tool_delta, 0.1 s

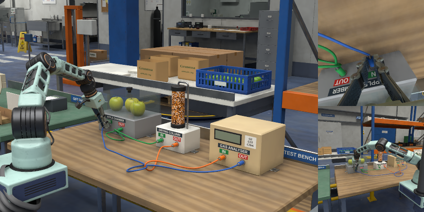R -275 595 2169, 29 91 31, -73 1 68, 14. Base. Camera 651, 0 22 97, 100 0 0

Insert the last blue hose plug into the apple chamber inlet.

R482499506499498500486 B500500500
